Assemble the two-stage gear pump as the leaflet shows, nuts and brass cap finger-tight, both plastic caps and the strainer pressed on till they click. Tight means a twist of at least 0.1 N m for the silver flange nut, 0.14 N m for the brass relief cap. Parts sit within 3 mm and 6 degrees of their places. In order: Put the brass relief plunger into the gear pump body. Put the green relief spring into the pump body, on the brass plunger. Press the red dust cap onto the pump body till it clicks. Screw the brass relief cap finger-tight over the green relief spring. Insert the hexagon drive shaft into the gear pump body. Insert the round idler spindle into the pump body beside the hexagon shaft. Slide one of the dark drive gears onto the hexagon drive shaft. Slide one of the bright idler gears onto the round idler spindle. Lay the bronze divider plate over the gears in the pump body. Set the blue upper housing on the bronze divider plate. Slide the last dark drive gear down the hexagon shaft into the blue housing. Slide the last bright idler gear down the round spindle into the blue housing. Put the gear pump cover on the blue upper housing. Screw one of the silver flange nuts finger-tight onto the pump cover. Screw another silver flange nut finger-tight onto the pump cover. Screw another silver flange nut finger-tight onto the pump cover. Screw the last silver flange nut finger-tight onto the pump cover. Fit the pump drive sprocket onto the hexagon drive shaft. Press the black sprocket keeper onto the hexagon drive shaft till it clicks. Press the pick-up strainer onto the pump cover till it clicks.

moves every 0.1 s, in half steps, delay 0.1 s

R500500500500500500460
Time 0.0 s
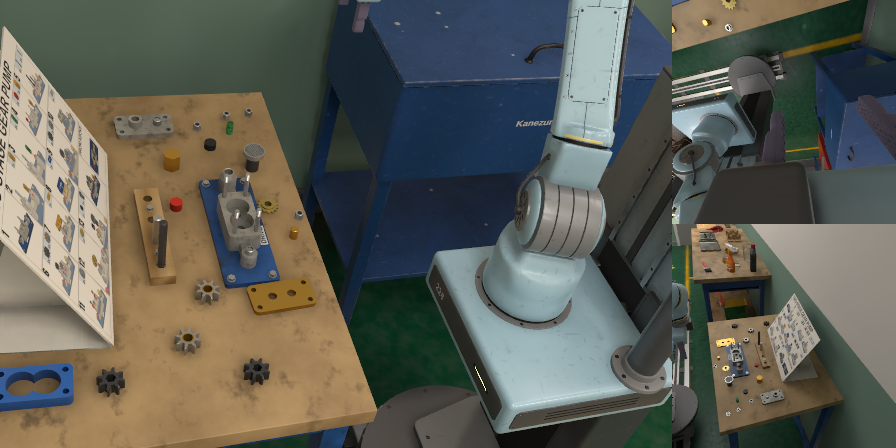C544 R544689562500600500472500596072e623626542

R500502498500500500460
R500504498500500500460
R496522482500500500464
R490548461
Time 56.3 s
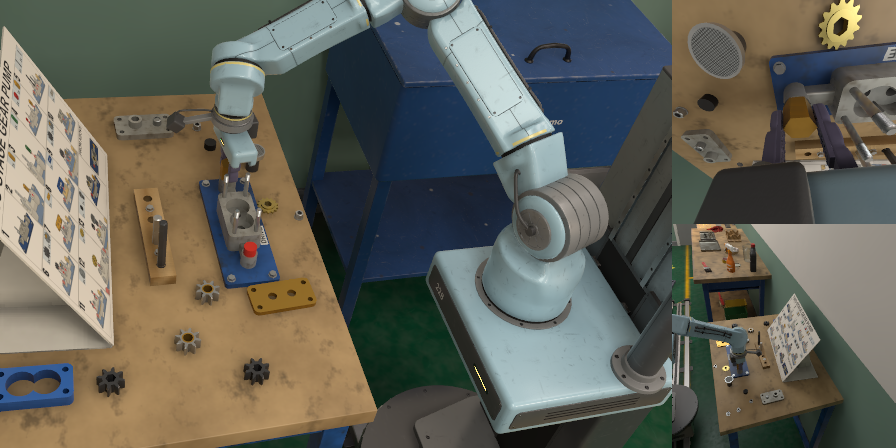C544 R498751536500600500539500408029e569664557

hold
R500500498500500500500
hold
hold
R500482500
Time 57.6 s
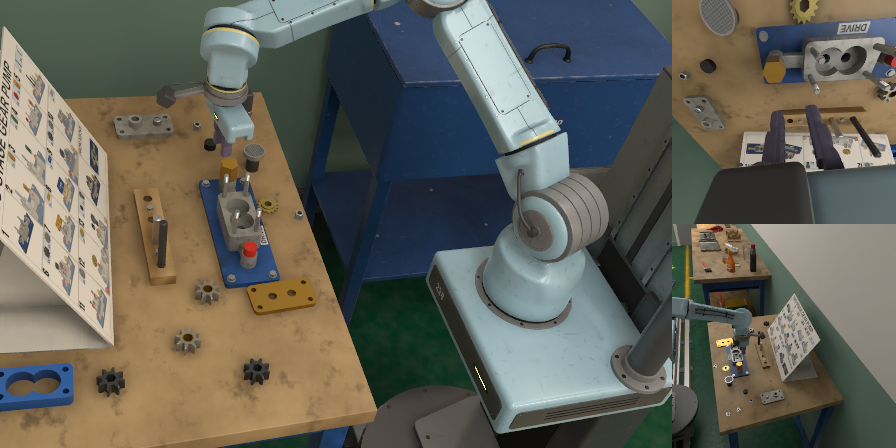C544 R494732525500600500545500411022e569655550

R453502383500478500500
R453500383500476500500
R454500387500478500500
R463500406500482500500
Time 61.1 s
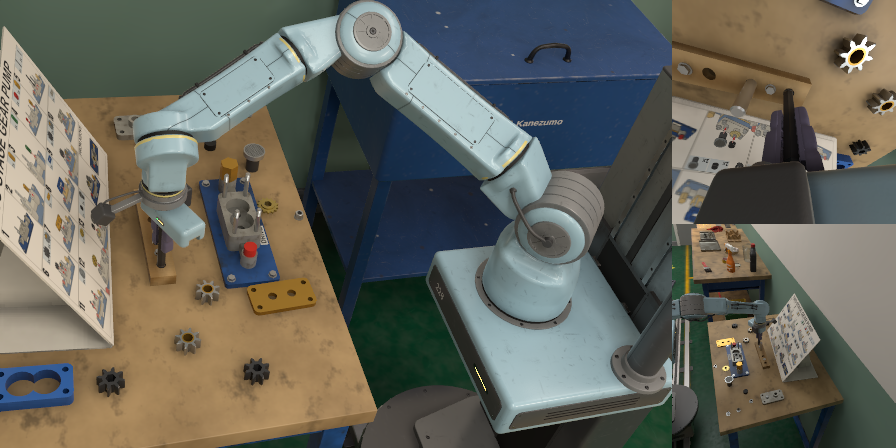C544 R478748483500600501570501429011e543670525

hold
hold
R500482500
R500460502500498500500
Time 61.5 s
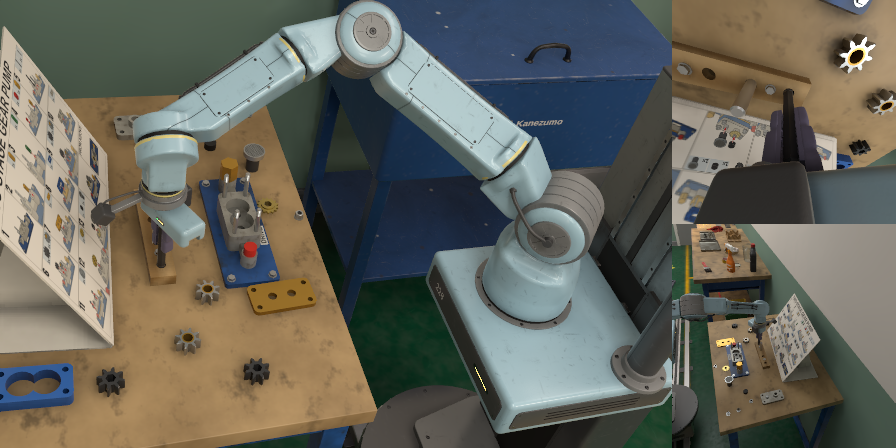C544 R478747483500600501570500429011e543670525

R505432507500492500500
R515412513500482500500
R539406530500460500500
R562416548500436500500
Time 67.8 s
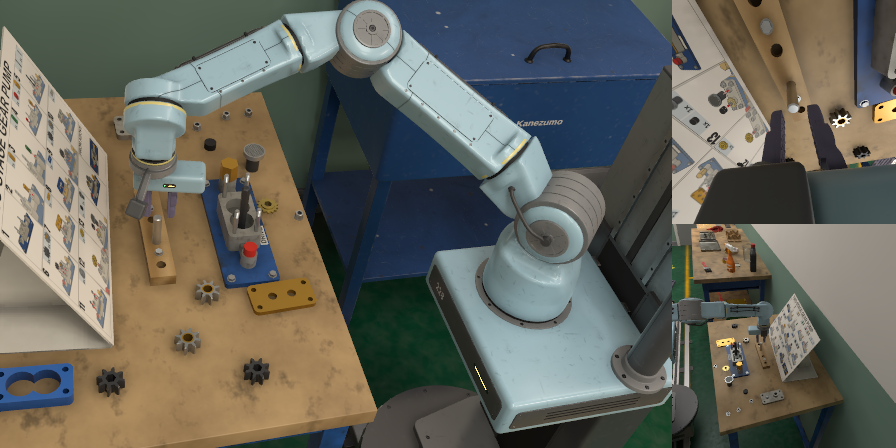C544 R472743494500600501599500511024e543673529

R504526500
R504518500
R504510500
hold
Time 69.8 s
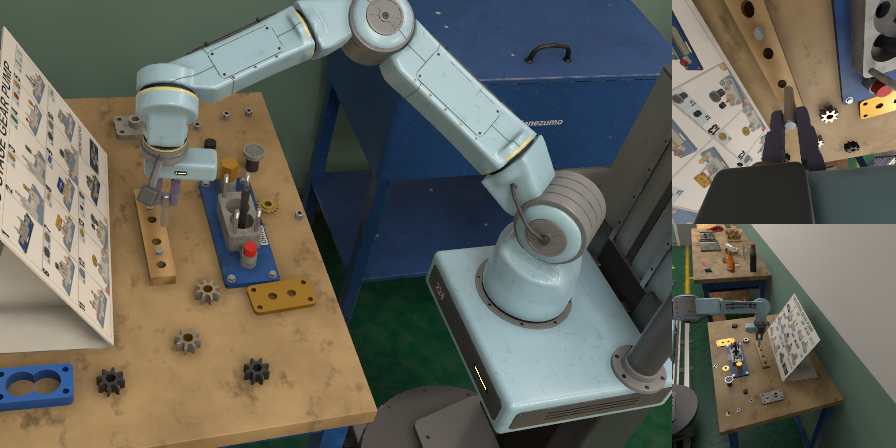C544 R478737496500600501599500511012e548667533

R595498561
R585498554
R566500542
R546500528e537490532
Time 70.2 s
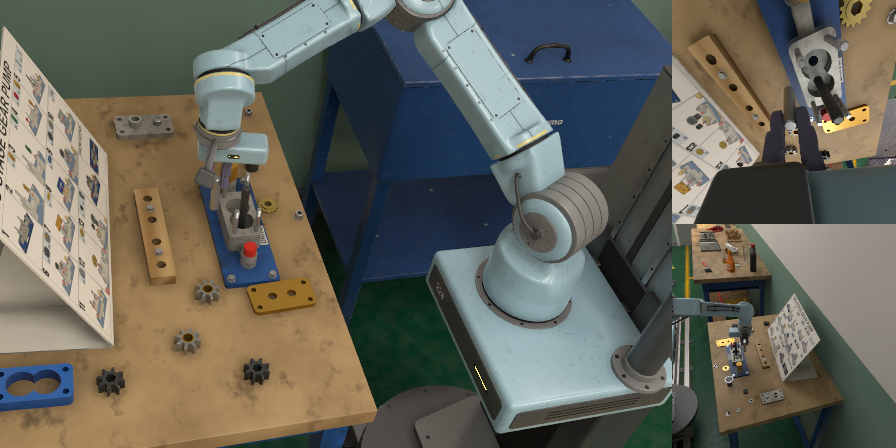C544 R496736509500600500599500511012e563659547

R530500521
R517502512
R507508507
R502522502
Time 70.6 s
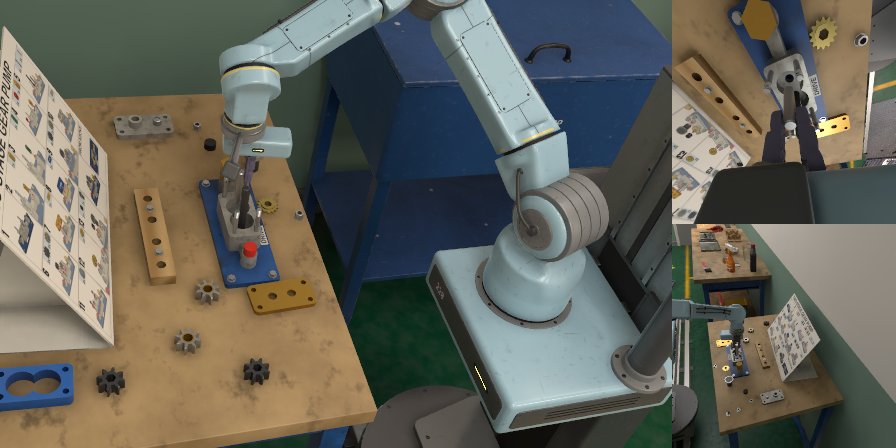C544 R503736513500600500599500511012e570657552

R500534500
R500526500
R500512500
R500504500
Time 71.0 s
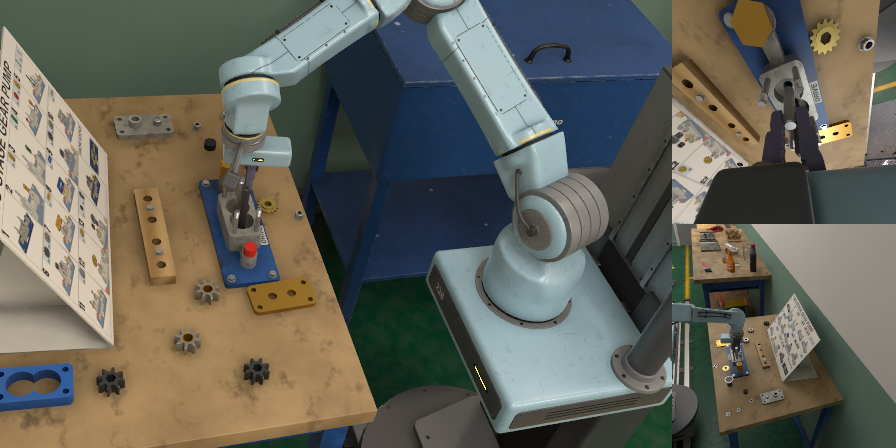C544 R504742514500600500599500511012e568660553

hold
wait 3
R500502500
R500506500
R500510500
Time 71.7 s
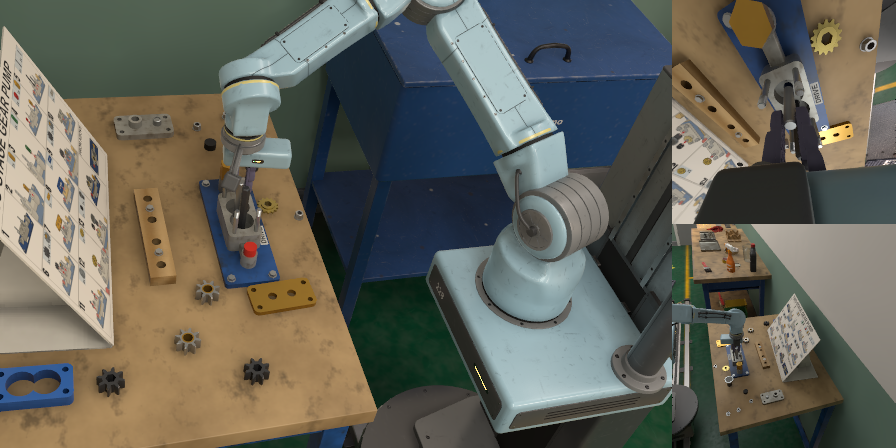C544 R504742514500600500599500511012e568660553

R502510500
R502512500
R500514500
R500518500
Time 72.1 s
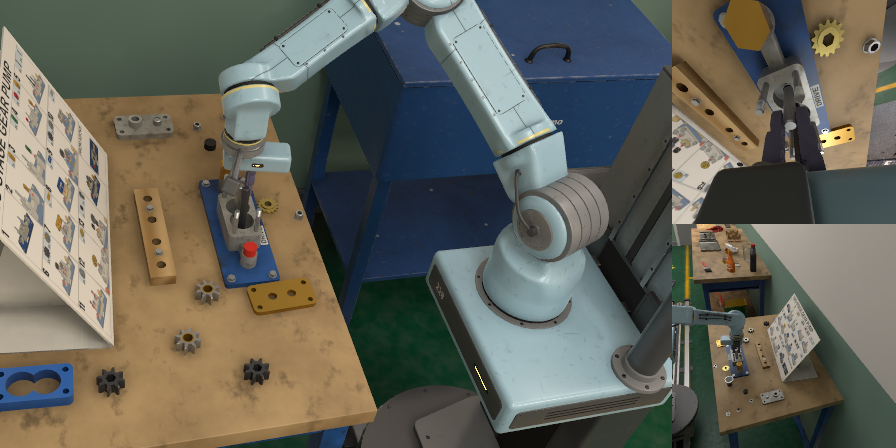C544 R504745514500600500599500511012e567661554

R500518500
R500510500
hold
hold
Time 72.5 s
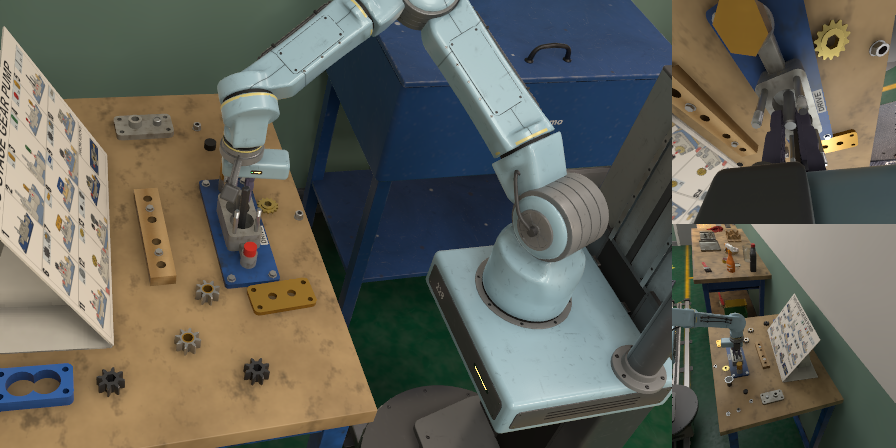C544 R504748514500600500599500511012e566663554

R500500500500500500510
R500500500500500500507
hold
hold
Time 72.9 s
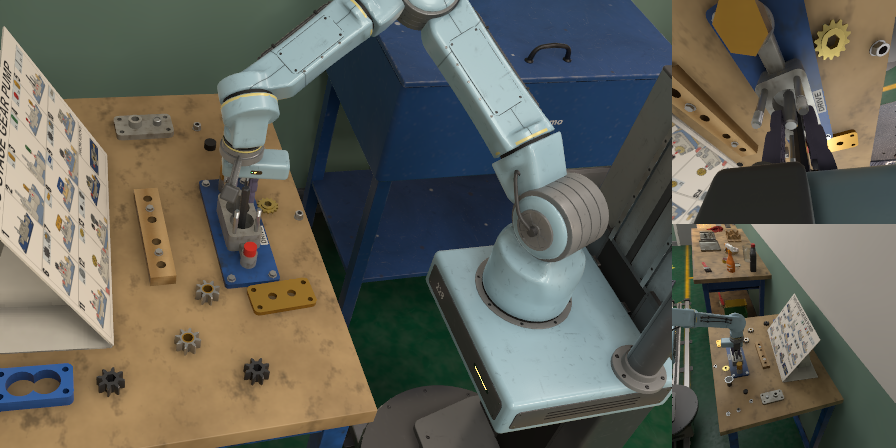C544 R504748514500600500599500511019e566663554

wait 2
R498482500
R498462500
R498436500
R498422498500500500530
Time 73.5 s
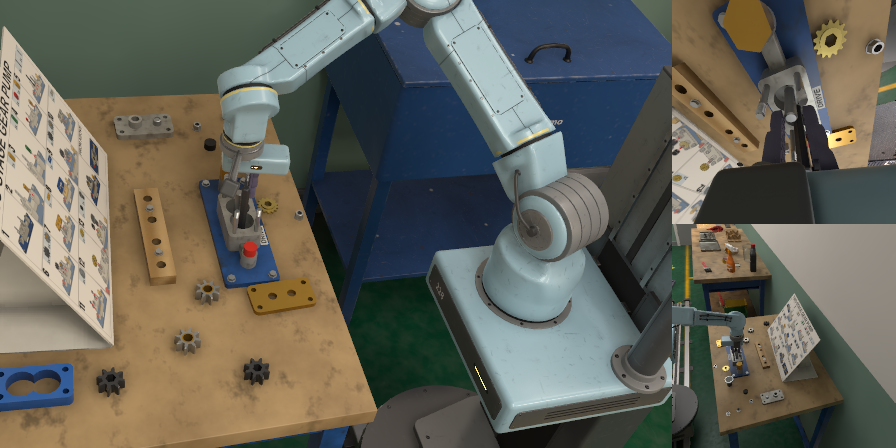C544 R504744514500600500599500511019e567661553

R501436490500502500500
R502462478
R506482452500506500500
R511494423500512500500
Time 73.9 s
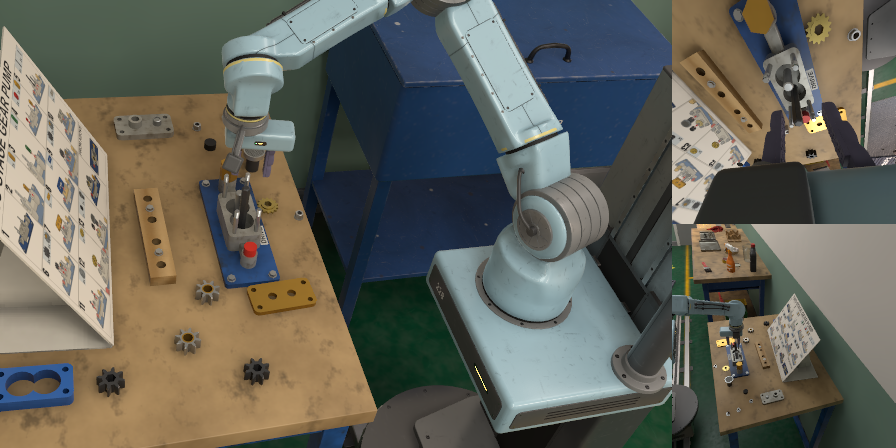C544 R504731511500600500599500510045e571654550

R514500397500514500500
R517502381500516500500e461496446
R520502373500518500500e457498440
R518502373500518500500e456500434
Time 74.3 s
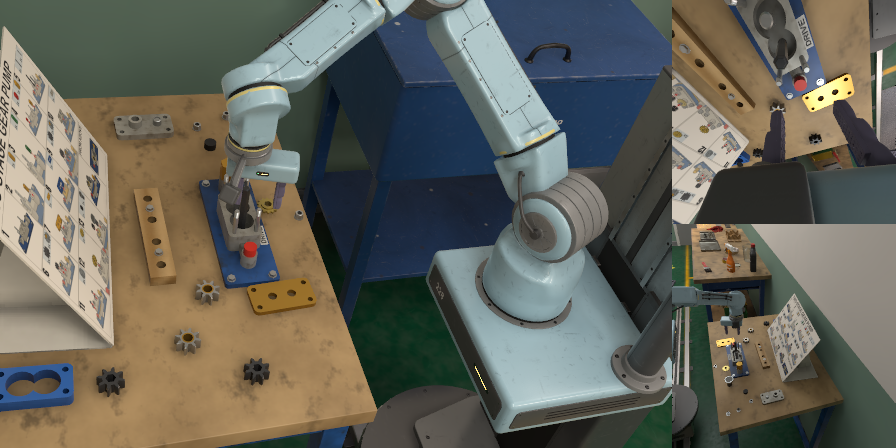C544 R507730491500600501600500500049e565652541

R518510373500516500500
R518524373498516500500
R517552381498516500500
R516576391500516500500
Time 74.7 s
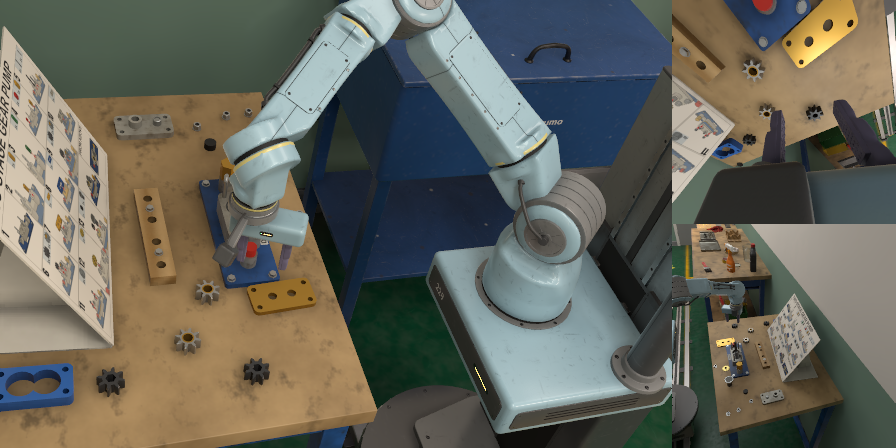C544 R510733463500600501599500487049e554653525

R512586413500512500500
R510582433498508500500
R506562458498506500500
R504540474500504500500
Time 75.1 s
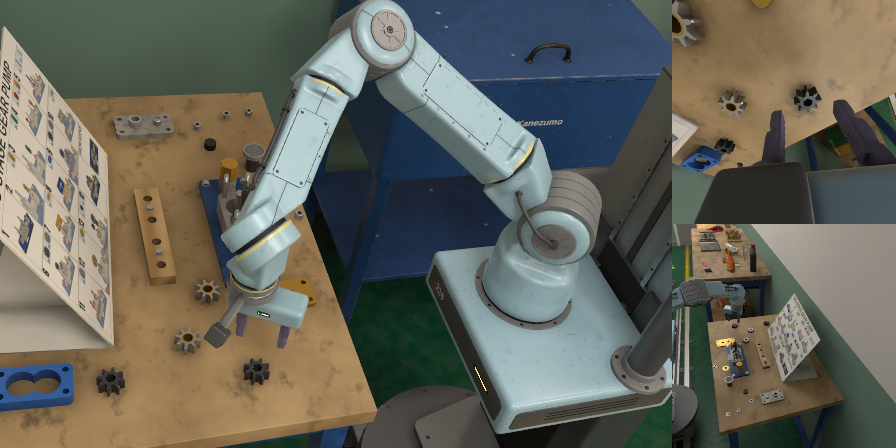C544 R513750443500600501597500478049e542663510

R501520488
R501508494
hold
hold
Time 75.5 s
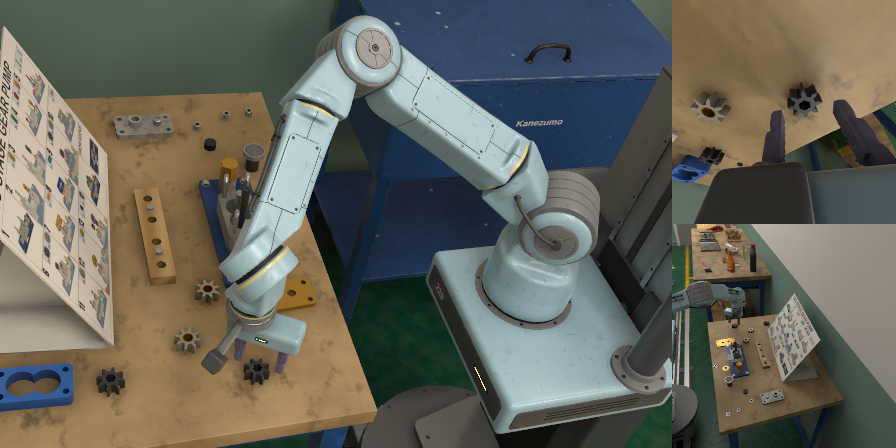C544 R514756439500600501597500476049e540666506

hold
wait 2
R500508500
R502516498
R504520498
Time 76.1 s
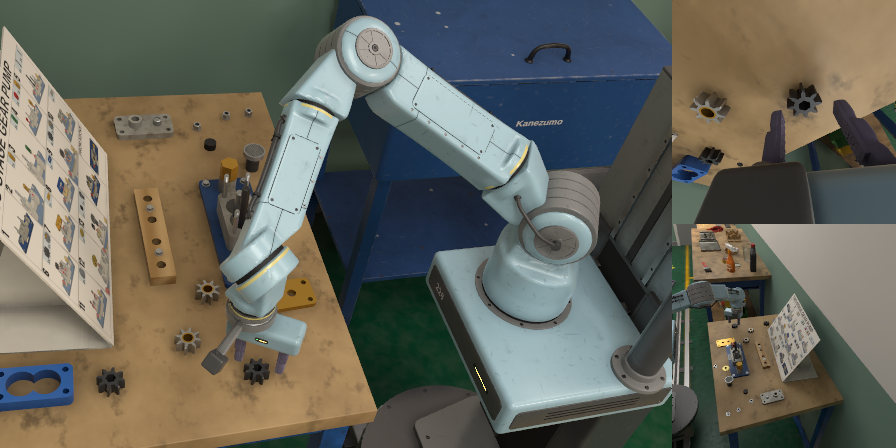C544 R514756439500600501597500476049e540667506

R504518498
R502512500
hold
hold
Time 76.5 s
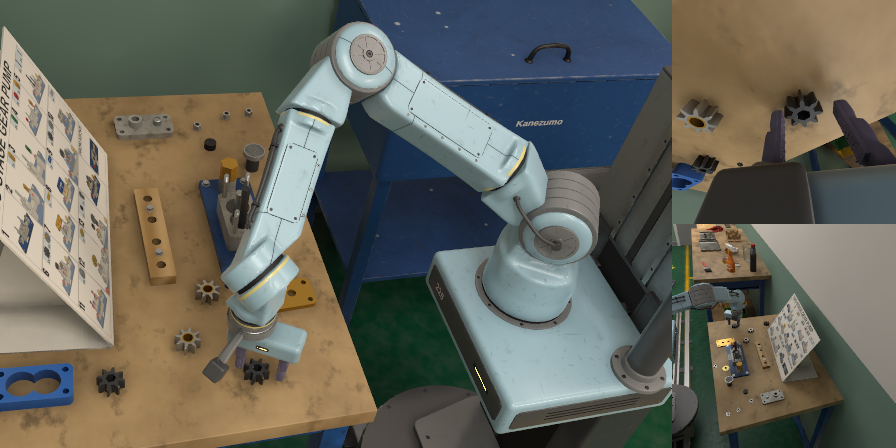C544 R514760439500600501597500476049e538669506

R500500500500500500460
R500500500500500500460
R500500500500500500460
R500500500500500500460
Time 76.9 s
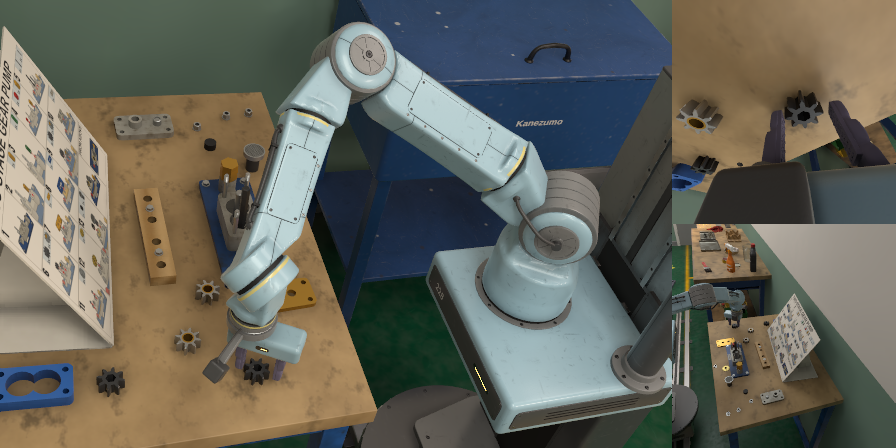C544 R514760439500600501597500476040e538669506

hold
hold
hold
hold
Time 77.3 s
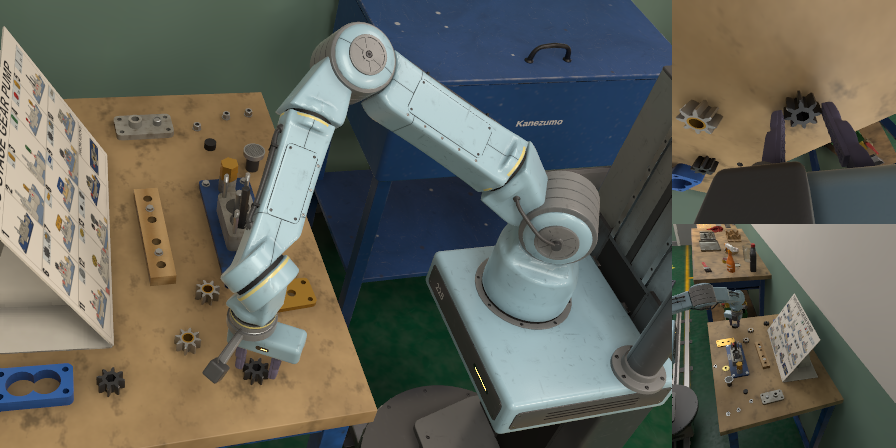C544 R514760439500600501597500476038e538669506

R500482500
R500460502
R498432518500496500500
R492412537500492500500
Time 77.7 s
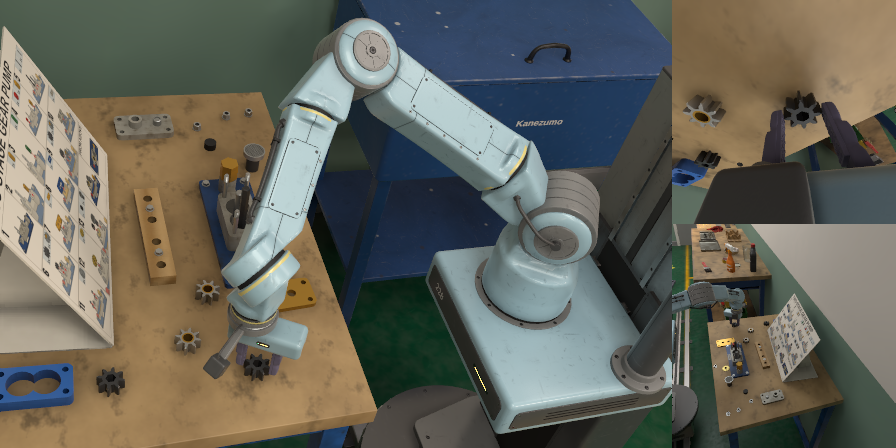C544 R515756439500600501597500476038e540666506

R488398569500484500500
R483400595500478500500e559448578
R479418615500474500500
R479442623500472498500
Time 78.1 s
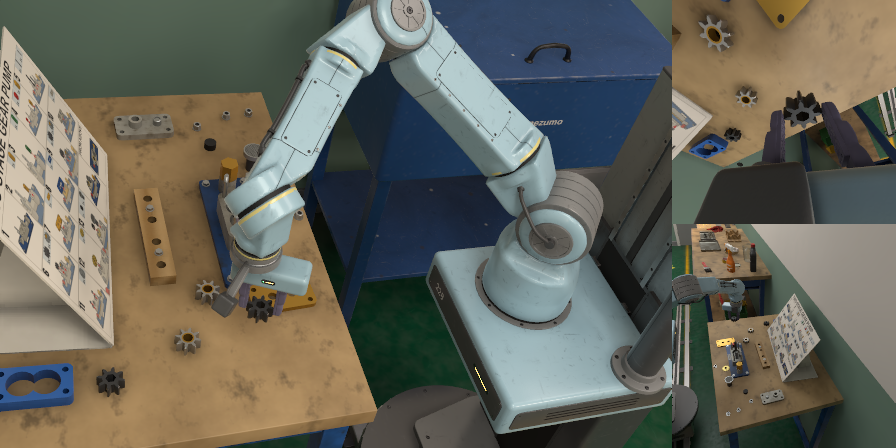C544 R512736453500600500599500487038e551654518

R476468628502470500500
R476490628500470500500
R476500624500472500500
R479500615502474500500
